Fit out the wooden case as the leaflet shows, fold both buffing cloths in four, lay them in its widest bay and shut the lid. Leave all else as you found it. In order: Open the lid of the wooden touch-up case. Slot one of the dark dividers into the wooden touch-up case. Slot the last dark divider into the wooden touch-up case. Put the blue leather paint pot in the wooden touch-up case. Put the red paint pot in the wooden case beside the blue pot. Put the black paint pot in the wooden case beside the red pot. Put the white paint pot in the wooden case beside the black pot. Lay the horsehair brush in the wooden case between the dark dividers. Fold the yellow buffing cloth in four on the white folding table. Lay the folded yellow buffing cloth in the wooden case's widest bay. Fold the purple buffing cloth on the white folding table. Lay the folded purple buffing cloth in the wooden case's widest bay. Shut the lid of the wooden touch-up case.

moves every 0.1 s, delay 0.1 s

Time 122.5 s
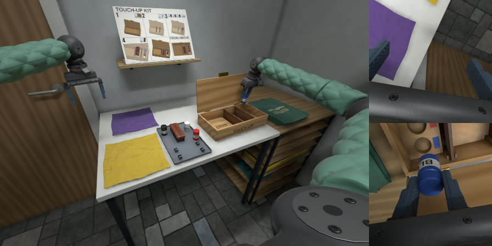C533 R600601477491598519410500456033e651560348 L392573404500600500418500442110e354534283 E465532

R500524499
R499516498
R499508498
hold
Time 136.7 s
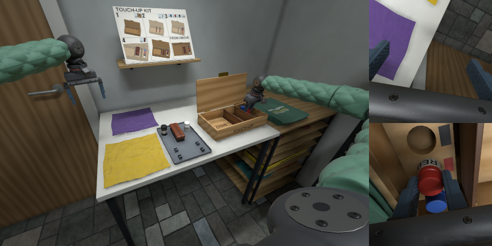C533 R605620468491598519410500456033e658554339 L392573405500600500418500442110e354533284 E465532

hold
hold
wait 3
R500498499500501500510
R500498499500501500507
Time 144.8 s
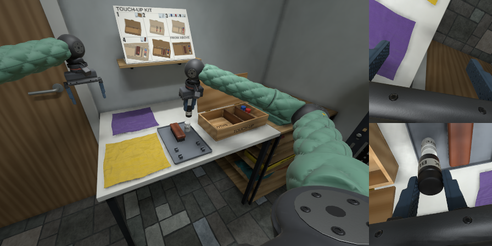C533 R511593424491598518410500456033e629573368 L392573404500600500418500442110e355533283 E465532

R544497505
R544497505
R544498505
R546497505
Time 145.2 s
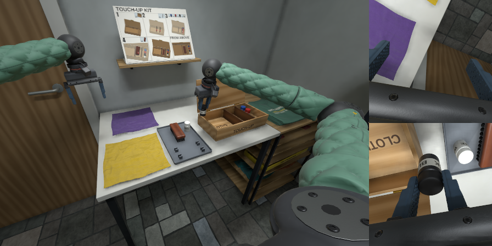C533 R530593427491598518410500456033e643565356 L392573404500600500418500442110e355533283 E465532

R544497505
R545497506
R544497506
R545497509
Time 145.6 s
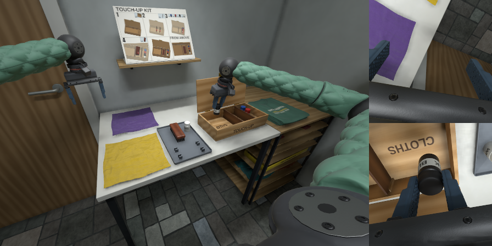C533 R547593430491598518410500456033e652558347 L392573404500600500418500442110e355533283 E465532

R543498512
R542499516
R541499518
R540498519
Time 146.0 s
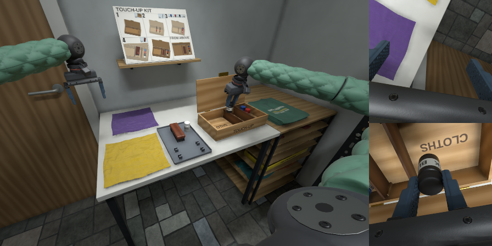C533 R568593438490598518410499456033e660549335 L392573405500600500418500442110e354533284 E465532

R541498519e503500496
R540499518e501503499
R541499518
R541499518
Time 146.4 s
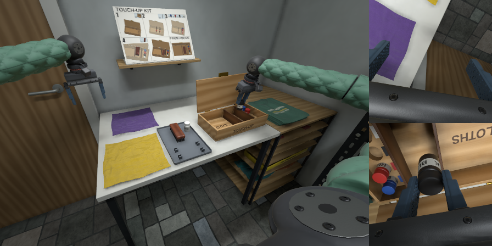C533 R584593445490598518410499456033e662548332 L392573405500600500418500442110e354533284 E465532

R540499518
R539499518
R539501518
R533512515
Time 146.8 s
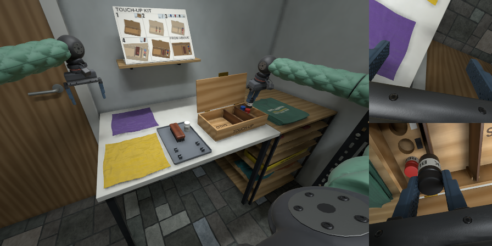C533 R603594455490598518410499456033e663546330 L392573405500600500418500442110e354533284 E465532

R524524510
R513531505
R504530500
R500523498
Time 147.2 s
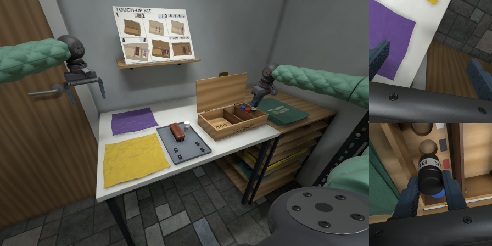C533 R610607458491598518410500456033e663546330 L391573405500600500418500442110e354534283 E465532

R500516498
R500507498
R500501498500499500500
hold
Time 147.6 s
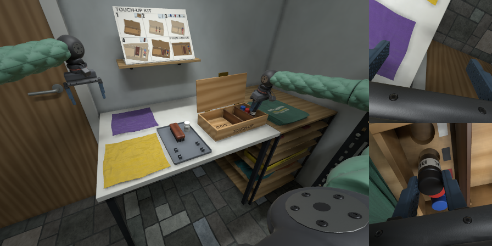C533 R610612458491598518410500456033e663546330 L391573404500600500418500442110e354533283 E465532

R499497499
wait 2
R500498498
R500500498501501500500
R500501498
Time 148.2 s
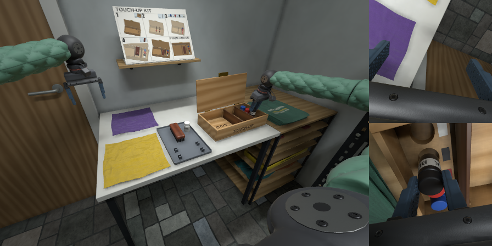C533 R610612458491598518410500456033e663546330 L391573405500600500418500442110e354533283 E465532

R500502498
R499503498
R499504498
R500504498
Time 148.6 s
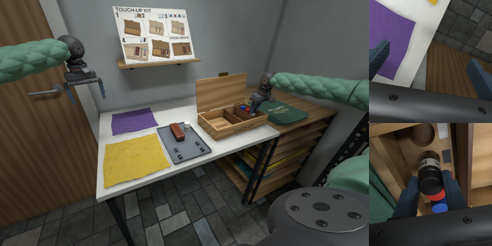C533 R609614458491598519410500456033e663546330 L391573405500600500418500442110e354533283 E465532

R500503499
R500503499
R500503499
R500503498
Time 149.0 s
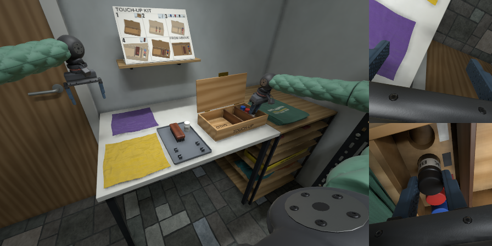C533 R610617458491598519410500456033e663546330 L391573405500600500418500442110e354533283 E465532

R500504498
R500504499
R500503499
hold
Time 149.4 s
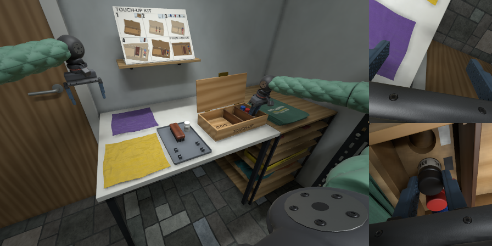C533 R610619458491598519410500456033e663546331 L391573405500600500418500442110e354533283 E465532

hold
R500498499
hold
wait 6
R500498498500500500510
